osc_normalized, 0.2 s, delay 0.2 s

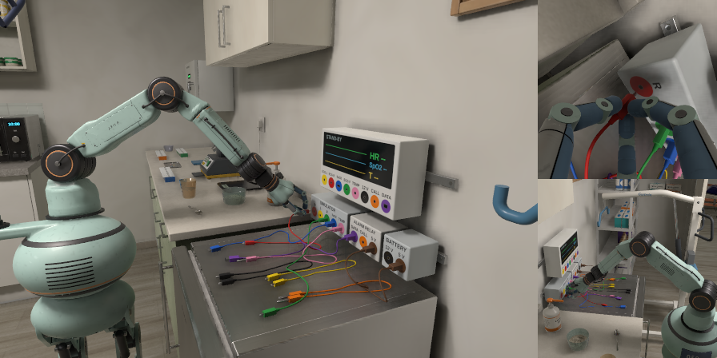R -213 -732 87, -1 -75 -67, -86 -33 38, 10, tips 0 -15 146, 8 5 144, -13 6 146. Base. Camera -1229 -205 483, 90 -35 -24, -37 -93 0

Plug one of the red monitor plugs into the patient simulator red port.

[-0.003, -0.029, -0.008, 0.000, 0.000, 0.000, 1.00, 0.000, 0.000, 0.000, 0.000, 0.000, 0.000, 0.000, 0.000, 0.000, 0.000, 0.000, 0.000]
